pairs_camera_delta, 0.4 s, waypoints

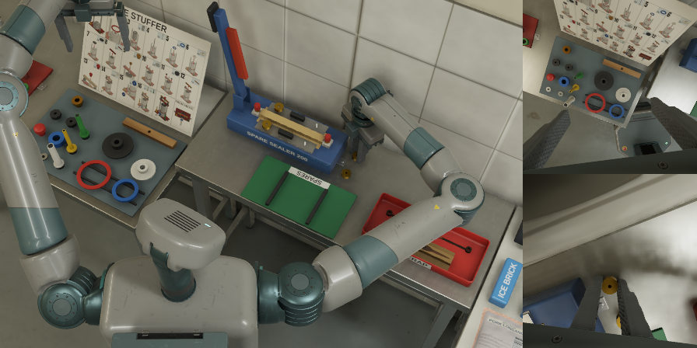R 265 -55 1929, 1 53 85, 51 73 -46, 24. L -396 -313 1690, 1 54 84, 100 -1 -1, 128. Base. Camera 2447, -2 -53 -85

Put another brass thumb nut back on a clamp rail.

R: position x=-1 y=-4 z=-8 rotation rx=+0.0 ry=-0.3 rz=-0.4 grip=-8 | L: position x=+0 y=+0 z=+0 rotation rx=+0.1 ry=+0.0 rz=+0.0 | base forward=+0 left=+0 turn_left=+0.0
